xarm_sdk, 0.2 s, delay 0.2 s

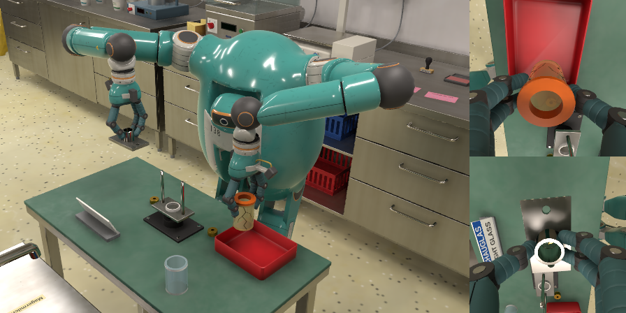R 357 -191 192, 0 0 -100, -98 18 0, 23, tips 0 -20 145, 12 20 146, -12 19 146. L 395 206 124, 0 0 -100, 98 -18 0, 41, tips 0 29 145, 12 -29 146, -12 -29 146. Base. Camera 1246 704 763, -75 -47 -46, -54 84 3
right.set_servo_cartesian([357.5, -191.4, 191.5, 179.9, -0.2, -100.1])
right.set_gripper_position(154)
right.move_thumb(0.0, -20.3, 144.8)
right.move_index(11.5, 20.0, 146.3)
right.move_middle(-11.5, 19.4, 145.9)
left.set_servo_cartesian([395.2, 206.5, 124.2, -179.9, -0.2, 79.6])
left.set_gripper_position(275)
left.move_thumb(0.0, 29.2, 145.1)
left.move_index(11.5, -28.7, 146.5)
left.move_middle(-11.5, -28.8, 146.2)
base.move(0.0, 0.0, 0.0)

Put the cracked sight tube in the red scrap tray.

right.set_servo_cartesian([357.4, -191.4, 192.7, 179.9, -0.2, -100.1])
right.set_gripper_position(55)
right.move_thumb(0.0, -2.7, 137.3)
right.move_index(11.5, 4.0, 140.3)
right.move_middle(-11.5, 5.4, 141.9)
left.set_servo_cartesian([391.8, 233.3, 104.1, -179.9, -0.1, 79.6])
left.set_gripper_position(177)
left.move_thumb(0.0, 13.6, 141.2)
left.move_index(11.5, -15.8, 143.5)
left.move_middle(-11.5, -16.9, 143.3)
base.move(0.1, -0.1, 0.0)
